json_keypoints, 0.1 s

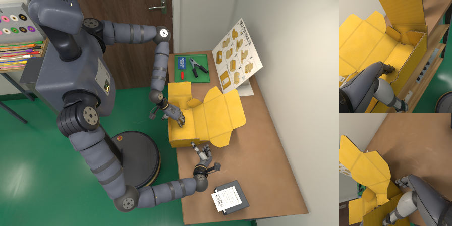R 518 -211 931, -19 98 -10, 69 6 -72, 96, tips 14 -13 123, 22 105 124, 4 106 126, -13 107 122, -28 104 102. L 390 -26 873, -9 5 -100, -90 42 10, 96, tips 15 9 123, 21 -106 124, 4 -107 125, -12 -107 121, -28 -103 103. Base. Camera 360 -575 1901, 2 51 -86, 99 -10 -4
{"right": {"points": [540.2, -327.8, 943.9, 477.7, -213.8, 973.2, 557.8, -207.4, 889.5], "thumb": [14.4, -12.9, 122.7], "index": [21.8, 105.5, 124.3], "middle": [3.7, 106.4, 125.7], "ring": [-12.5, 106.5, 121.9], "little": [-28.1, 104.4, 102.2]}, "left": {"points": [400.6, -31.3, 992.4, 337.8, -1.4, 878.7, 442.6, -49.9, 867.3], "thumb": [15.3, 9.0, 123.4], "index": [20.7, -105.9, 124.1], "middle": [4.2, -106.5, 125.3], "ring": [-12.2, -106.9, 121.3], "little": [-27.5, -103.4, 102.7]}, "base": [0.0, 0.0, 0.000]}

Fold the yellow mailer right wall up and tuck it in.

{"right": {"points": [556.1, -323.0, 941.7, 499.0, -205.6, 968.4, 575.0, -206.0, 880.8], "thumb": [15.5, -12.4, 122.4], "index": [21.7, 105.8, 124.3], "middle": [3.9, 105.9, 125.3], "ring": [-12.9, 105.9, 122.3]}, "left": {"points": [403.0, -30.7, 984.5, 336.1, 0.5, 873.5, 440.4, -47.8, 857.7], "thumb": [15.4, 8.1, 122.9], "index": [20.7, -106.4, 123.9], "middle": [4.9, -105.7, 126.1], "ring": [-12.2, -107.1, 121.3], "little": [-27.8, -104.9, 102.3]}}
